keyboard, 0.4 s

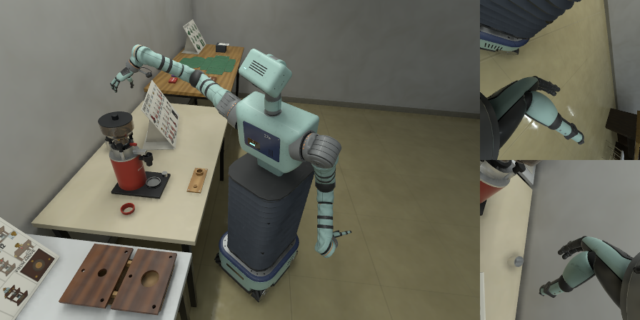R -550 530 1213, -28 89 35, -77 0 -63, 67, tips 13 -1 105, 18 79 106, 3 79 106. L 577 1050 781, 93 -7 36, 16 -82 -56, 81, tips 13 10 103, 18 -89 104, 3 -90 105. Base. Camera 1633, 3 62 79, 100 -5 0

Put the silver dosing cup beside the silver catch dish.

R> a1 s2 L> s1 B 61 -12 6.4
